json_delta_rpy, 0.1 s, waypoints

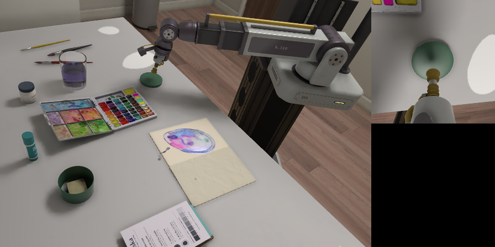R 43 -634 896, 0 -17 -98, -65 -75 13, 40. Camera 1047 -648 1583, -72 14 -68, 2 98 18

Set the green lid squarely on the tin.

{"arm": {"position": {"x": 0.6, "y": -3.6, "z": -12.0}, "rotation": {"roll": 6.3, "pitch": -0.4, "yaw": 0.0}}}
